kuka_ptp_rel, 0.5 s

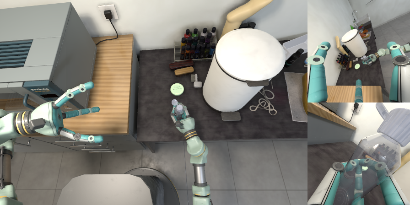R joints -5 19 5 105 -109 26 -153, 541 -263 93, 94 34 -3, 34 -94 0, 0, tips 0 -6 146, 7 5 145, -7 4 144. L joints 71 33 -32 138 -119 77 -86, 376 -10 476, 25 -93 -28, -96 -27 1, 142, tips 0 82 147, 71 -41 147, -71 -41 147. Torso joints 350. Camera 205 -222 911, 40 9 -91, 0 -100 -10

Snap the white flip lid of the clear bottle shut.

R: PTP_REL {A1 -6.72, A2 -2.57, A3 -2.97, A4 3.40, A5 1.07, A6 -6.87, A7 -1.71}
L: PTP_REL {A1 -10.67, A2 -8.76, A3 -10.44, A4 -7.57, A5 -12.57, A6 -4.99, A7 -1.31}
